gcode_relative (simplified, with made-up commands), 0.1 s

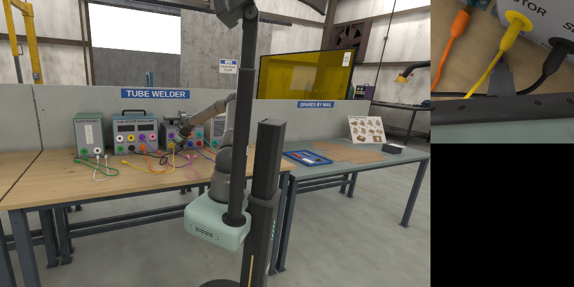R 597 -339 38, 50 -2 -87, -5 -100 0, 0. Base. Camera -348 832 530, 46 -84 -28, -87 -49 5

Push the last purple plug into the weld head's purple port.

G91 G1 X1.5 Y2.6 Z0.0 A0.0 B0.0 C0.0 S29.0
